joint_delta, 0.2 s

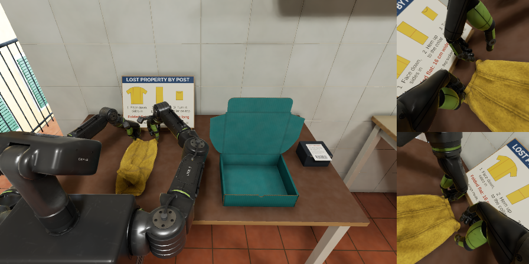R joints 86 15 -76 52 80 -63 0, 670 -61 868, -4 -2 -100, 81 58 -5, 34, tips 15 22 124, 21 71 125, 4 71 125, -13 72 122, -28 74 109. L joints 80 9 -65 42 71 -63 -9, 685 54 832, -4 2 -100, -79 61 5, 0, tips 14 -50 120, 20 -58 125, 4 -53 123, -13 -52 122, -28 -53 109. Torso joints 292. Base. Camera -244 -305 1572, 80 1 -60, 1 -100 -1

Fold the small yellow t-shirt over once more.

R498467505434503511459501t500500500i500499500m500500500r500500500l500500500 L500500500501500499500500t507471480i500524489m501508496r500500500
